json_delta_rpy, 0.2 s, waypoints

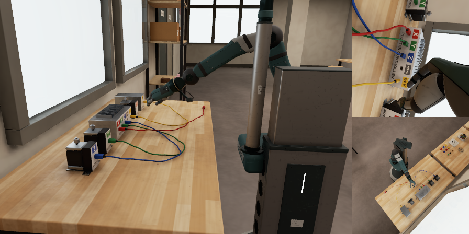R 187 606 116, 63 46 -63, -59 81 -1, 16, tips 15 25 125, 15 68 125, 6 44 75. Base. Camera -1078 395 439, 95 8 -29, 8 -100 1

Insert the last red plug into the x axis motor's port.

{"arm": {"position": {"x": 0.2, "y": -0.3, "z": 0.2}, "rotation": {"roll": 0.0, "pitch": -0.1, "yaw": 0.0}, "grip": 0.17, "thumb": {"thumb_x": -0.4, "thumb_y": -0.8, "thumb_z": -0.2}, "index": {"index_x": -0.7, "index_y": 0.2, "index_z": 0.1}, "middle": {"middle_x": -0.1, "middle_y": -0.1, "middle_z": -0.2}}, "base": {"forward": 6.0, "left": 0.0, "turn_left": 0.0}}
